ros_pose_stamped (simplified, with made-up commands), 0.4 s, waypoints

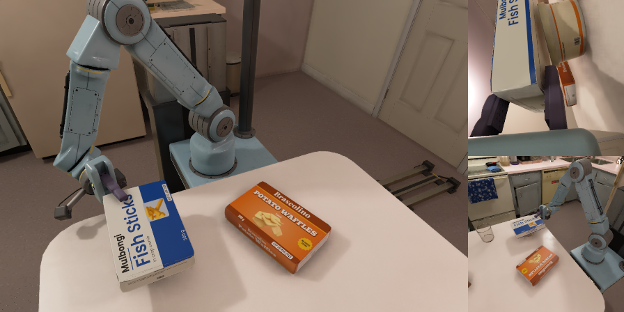R 347 -310 56, 93 35 -11, -11 -2 -99, 36. Camera 802 -299 519, -70 36 -62, 44 90 3
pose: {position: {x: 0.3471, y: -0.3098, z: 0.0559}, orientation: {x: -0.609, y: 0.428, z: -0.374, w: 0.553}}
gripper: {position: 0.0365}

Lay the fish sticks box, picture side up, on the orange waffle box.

pose: {position: {x: 0.3465, y: -0.3090, z: 0.0790}, orientation: {x: -0.599, y: 0.422, z: -0.381, w: 0.563}}
gripper: {position: 0.0319}
